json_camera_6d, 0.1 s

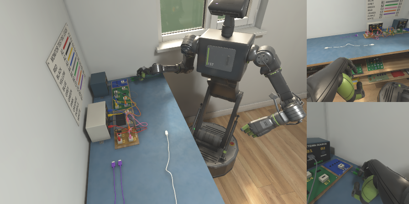R -122 -194 1525, -49 65 57, -40 -76 52, 8, tips 18 30 106, 18 63 108, 6 44 74, -10 40 67, -22 39 60. L 479 135 957, -11 36 92, 93 -30 23, 15, tips 17 -26 107, 17 -68 108, 7 -44 74, -10 -40 66, -21 -39 60. Base. Camera 898, -9 -76 -65
{"right": {"position": [-0.122, -0.194, 1.525], "rotation": [-0.772, -0.023, -0.636, -0.403, -0.755, 0.517], "gripper": 0.008, "thumb": [0.018, 0.030, 0.106], "index": [0.018, 0.063, 0.108], "middle": [0.006, 0.044, 0.074], "ring": [-0.010, 0.040, 0.067], "little": [-0.022, 0.039, 0.060]}, "left": {"position": [0.479, 0.135, 0.957], "rotation": [-0.362, -0.881, 0.303, 0.925, -0.300, 0.233], "gripper": 0.015, "thumb": [0.017, -0.026, 0.107], "index": [0.017, -0.068, 0.108], "middle": [0.007, -0.044, 0.074], "ring": [-0.010, -0.040, 0.066], "little": [-0.021, -0.039, 0.060]}, "base": [0.000, 0.000, 0.000]}

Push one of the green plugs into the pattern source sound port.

{"right": {"position": [-0.132, -0.217, 1.577], "rotation": [-0.851, -0.168, -0.497, -0.265, -0.680, 0.683], "gripper": 0.008, "thumb": [0.018, 0.030, 0.106], "index": [0.018, 0.064, 0.108], "middle": [0.006, 0.044, 0.074], "ring": [-0.010, 0.040, 0.067], "little": [-0.021, 0.039, 0.060]}, "left": {"position": [0.479, 0.136, 0.957], "rotation": [-0.362, -0.882, 0.302, 0.925, -0.301, 0.232], "gripper": 0.016, "thumb": [0.017, -0.025, 0.107], "index": [0.018, -0.068, 0.108], "middle": [0.007, -0.044, 0.073], "ring": [-0.010, -0.040, 0.066], "little": [-0.021, -0.039, 0.060]}, "base": [0.000, 0.000, 0.000]}
